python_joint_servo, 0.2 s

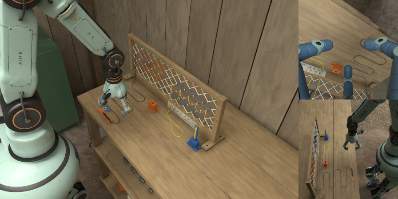R joints 7 5 139 1 30 -97, 302 -35 989, 1 0 -100, 0 100 0, 60, tips 0 -38 140, 33 19 140, -33 19 139. Torso joints 308. Base. Camera -55 -728 1742, 44 59 -68, 80 -60 -1
arm.servo_j([0.114, 0.088, 2.422, 0.017, 0.529, -1.695])
arm.gripper.move(0.060)
arm.move_thumb(0.000, -0.038, 0.140)
arm.move_index(0.033, 0.019, 0.140)
arm.move_middle(-0.033, 0.019, 0.139)
torso.move(0.308)
base.move(0.000, 0.000, 0.000)

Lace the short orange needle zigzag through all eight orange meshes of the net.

arm.servo_j([0.116, 0.088, 2.422, 0.018, 0.529, -1.698])
arm.move_thumb(0.000, -0.038, 0.139)
base.move(0.000, 0.031, 0.000)
